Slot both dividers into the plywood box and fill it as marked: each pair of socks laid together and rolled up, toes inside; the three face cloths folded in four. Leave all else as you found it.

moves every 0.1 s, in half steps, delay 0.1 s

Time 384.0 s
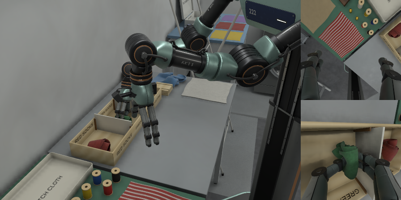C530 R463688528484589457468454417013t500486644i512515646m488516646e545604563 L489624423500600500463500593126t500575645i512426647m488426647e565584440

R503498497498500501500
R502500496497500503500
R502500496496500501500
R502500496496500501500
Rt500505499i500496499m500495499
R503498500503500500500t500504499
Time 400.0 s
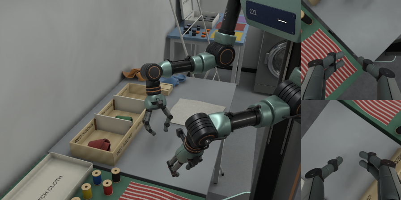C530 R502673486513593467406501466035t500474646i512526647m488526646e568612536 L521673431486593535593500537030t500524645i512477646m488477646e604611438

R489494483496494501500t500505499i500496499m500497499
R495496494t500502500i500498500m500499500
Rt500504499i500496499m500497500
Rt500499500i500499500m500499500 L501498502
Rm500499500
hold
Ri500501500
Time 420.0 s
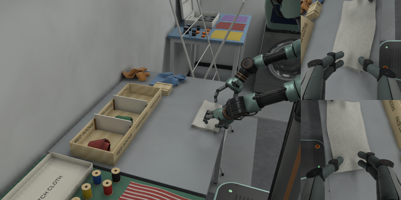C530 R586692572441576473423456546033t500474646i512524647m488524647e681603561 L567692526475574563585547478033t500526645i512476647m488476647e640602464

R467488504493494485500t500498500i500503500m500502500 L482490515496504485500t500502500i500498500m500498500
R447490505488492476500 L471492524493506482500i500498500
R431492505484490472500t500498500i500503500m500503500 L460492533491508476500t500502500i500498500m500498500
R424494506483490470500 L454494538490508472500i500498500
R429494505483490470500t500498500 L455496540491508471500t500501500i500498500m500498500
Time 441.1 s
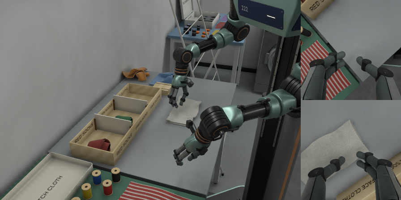C530 R529682553494598483425484436025t500478645i512521647m488521647e602604598 L526675446471590533591515539025t500522646i512479647m488479647e616615455

R502506465514468501500
R500508466513468500500
R500510469512470498500
R501510470512472498500
R503510472512474498500
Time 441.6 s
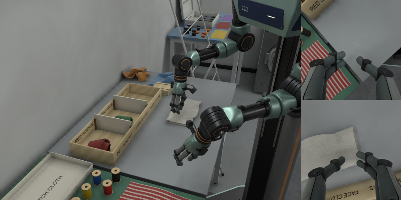C530 R529685543498600494450494414025t500478645i512521647m488521647e603611575 L526676446471590533591515539025t500522646i512479647m488479647e616615455

R502510477510478497500
R499510480510482497500
R501512486509486498500
R502512490506492498500
R502514496506496498500
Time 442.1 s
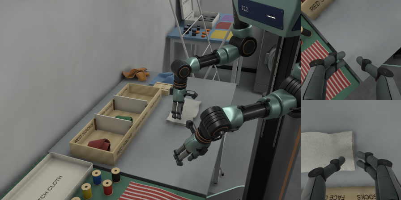C530 R529688538501600502463502407025t500478645i512521647m488521647e601613565 L526676446471590533591515539025t500522646i512479647m488479647e616615455

R500518500506498498500
R501520502506500498500
R503522500504502499500
R502522499504500499500
R500520500504500499500
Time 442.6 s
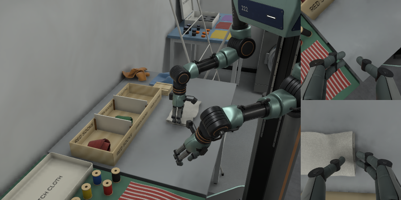C530 R529694538503600507464508407025t500478645i512521647m488521647e599613562 L526676446471590533591515539025t500522646i512479647m488479647e616615455

R501516502504500499500
R501510502t500501500i500499500m500499500
R501504502504500499500
Rt500503500i500497500m500497500
R503500503504500499500t500503499i500497499m500498499
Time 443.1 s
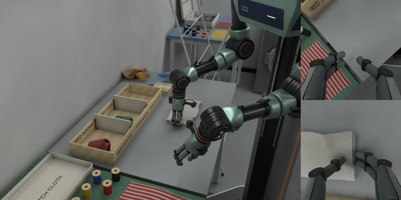C530 R529697538504599512464512407023t500479645i512519647m488519647e596614560 L526675446471590533591515539025t500522646i512479647m488479647e616615455

R504500505504500499500t500503500i500497500m500497500
R504498505503500497500t500501500i500499500m500499500
R504498505503500497500t500504499i500497499m500497499
R502500506504500499500t500508497i500494498m500494498
R504500505504500499500i500494498m500494498
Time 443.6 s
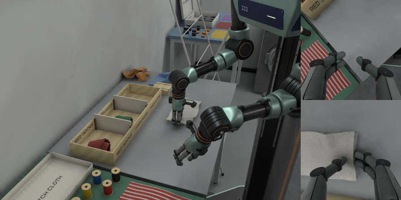C530 R529697539506599516464517408014t500485644i512516646m488516646e596614559 L526676446471590533591515539025t500522646i512479647m488479647e616615455

R504498505i500495499m500495499
R504498505502500499500t500503499
Ri500497500m500497500
R503498503t500502500
Rt500502500m500498500
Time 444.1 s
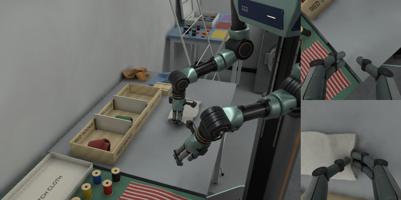C530 R530697540507598517465518408004t500490642i512511645m488511645e595614559 L526675446471590533591515539025t500522646i512479647m488479647e616615455

Rt500503500i500498500m500498500
R501500502i500497500m500498500
Rt500503499i500497499m500497499
Ri500497499m500497499
Rt500503499m500497499
hold
R501498502
R503494503
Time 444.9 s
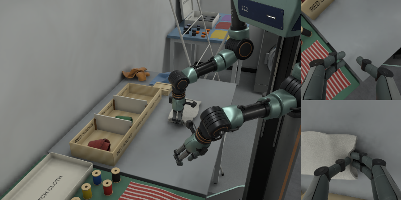C530 R530697540507598517465518408000t500492643i512508645m488509645e596614559 L526676446471590533591515539025t500522646i512479647m488479647e616615455

R504488505497500503500
R505480509494500502500m500497499
R506472513491500502500
R507468515490500503500
R507470515491500505500
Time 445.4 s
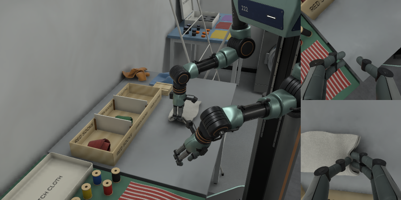C530 R530692542505599512464513407000t500492643i512508645m488508645e598613562 L526676446471590533591515539025t500522646i512479647m488479647e616615455

R506476513493500504500i500498500
R504484507494500502500
R503492503
R501496502t500503499i500497499
hold
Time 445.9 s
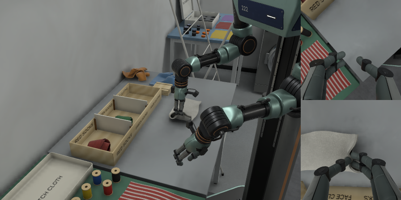C530 R531688544503600507464507407000t500492643i512508645m488508645e602612568 L526675446471590533591515539025t500522646i512479647m488479647e616615455

R503498500
hold
R504496502498500501500
R504492505496500501500
R505486512494500502500
R508480519493500504500
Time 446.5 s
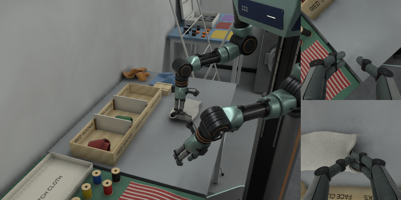C530 R532687545502600505464505407000t500493643i512507645m488508645e603612571 L526676446471590533591515539025t500522646i512479647m488479647e616615455

R509476524488500505500
R512472527487500506500
R512472527487500506500
R512478527485500504500m500497499
R512482527485500504500
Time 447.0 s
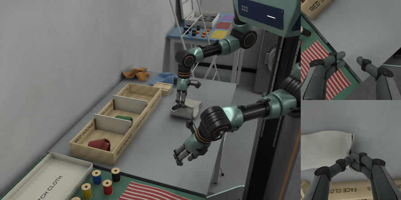C530 R534680551497600494464493407000t500493643i512507645m488508645e607607589 L526675446471590533591515539025t500522646i512479647m488479647e616615455

R512484527488500505500
R512486527490500503500
R514486530490500503500
R516488531489500506500
R514488533489500506500
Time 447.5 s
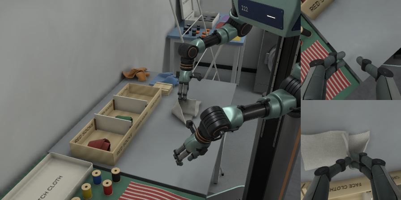C530 R536677558494599484464484408000t500493643i512507645m488508645e606599605 L526675446471590533591515539025t500522646i512479647m488479647e616615455

R513492531488500505500
R514494533488500505500
R514496530488500505500
R514500530488500505500
R514506533488500505500
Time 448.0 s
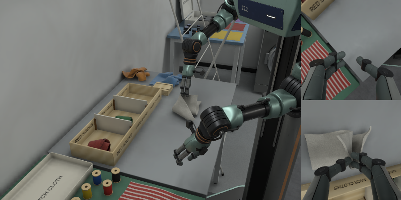C530 R540675567489596473466471411000t500493643i512507645m488508645e600580628 L526675446471590533591515539025t500522646i512479647m488479647e616615455

R515510534487500506500
R516510531487500506500
R516512531485500504500
R514514530485500504500
R512514527487500506500
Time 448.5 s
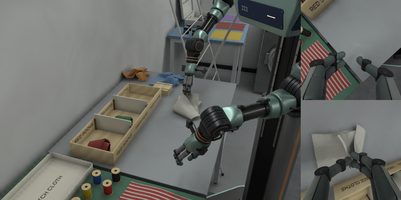C530 R543678576486591461467458415000t500493643i512507645m488508645e596569635 L526675446471590533591515539025t500522646i512479647m488479647e616615455

R513514525488500505500
R512514521488500505500
R509516521488500507500
R511518522488500507500
R511520522487500506500
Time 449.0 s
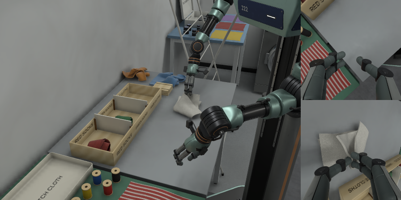C530 R546683582481585451469447421000t500493642i512508645m488508645e598569634 L526675446471590533591515539025t500522646i512479647m488479647e616615455

R510520518488500505500
R507518515488500505500
R509516514488500505500
R506512511491500505500
R505506506
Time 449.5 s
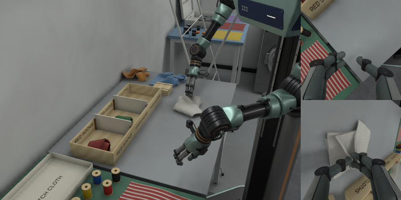C530 R548688587477578442471437428000t500493642i512508645m488508645e601575631 L526675446471590533591515539025t500522646i512479647m488479647e616615455

R503502503498500501500
hold
hold
hold
hold
R501494494502500499500
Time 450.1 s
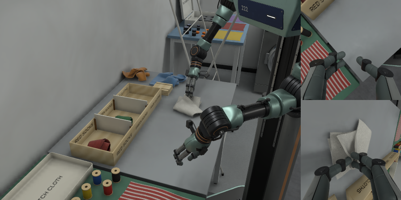C530 R548689588476577440472436428000t500493642i512508645m488508645e601575630 L526675446471590533591515539025t500522646i512479647m488479647e616615455

R500490490506500498500
R497482484510500497500
R495476481512498495500
R494472477513498494500
R491472474513500494500
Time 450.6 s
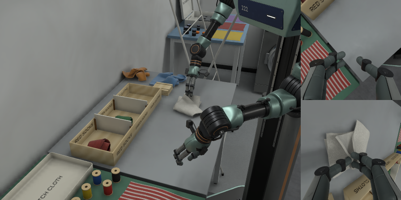C530 R547686585479581445471441424000t500493642i512508645m488508645e600572633 L526675446471590533591515539025t500522646i512479647m488479647e616615455

R493474472513502494500
R493476472516500494500
R493478472516500494500
R490478472513500494500
R489480471513500494500
